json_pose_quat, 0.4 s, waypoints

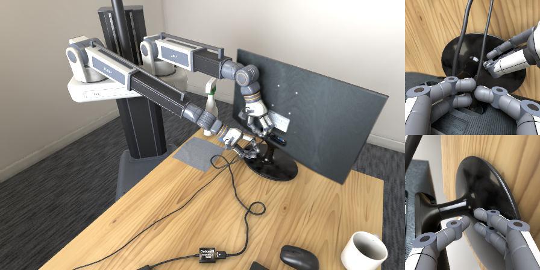R 581 504 41, 46 76 -46, -19 -43 -88, 5, tips 0 -12 146, 12 10 147, -12 9 147. L 585 521 130, 30 24 -92, -86 -34 -37, 0, tips 0 11 129, 12 -4 130, -12 -8 130. Camera 1268 141 680, -79 16 -59, 20 98 -1
{"right": {"position": [0.581, 0.504, 0.041], "rotation": [0.494, -0.831, 0.203, -0.154], "gripper": 0.005, "thumb": [0.000, -0.012, 0.146], "index": [0.012, 0.010, 0.147], "middle": [-0.012, 0.009, 0.147]}, "left": {"position": [0.585, 0.521, 0.130], "rotation": [0.189, -0.817, 0.541, -0.060], "gripper": 0.000, "thumb": [0.000, 0.011, 0.129], "index": [0.012, -0.004, 0.130], "middle": [-0.012, -0.008, 0.130]}}

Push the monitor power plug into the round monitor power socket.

{"right": {"position": [0.579, 0.504, 0.024], "rotation": [0.493, -0.833, 0.198, -0.155], "gripper": 0.030, "index": [0.012, 0.023, 0.149], "middle": [-0.012, 0.048, 0.151]}, "left": {"position": [0.585, 0.523, 0.129], "rotation": [0.189, -0.817, 0.541, -0.059], "thumb": [0.000, -0.001, 0.122], "index": [0.012, 0.005, 0.125], "middle": [-0.012, 0.000, 0.125]}}
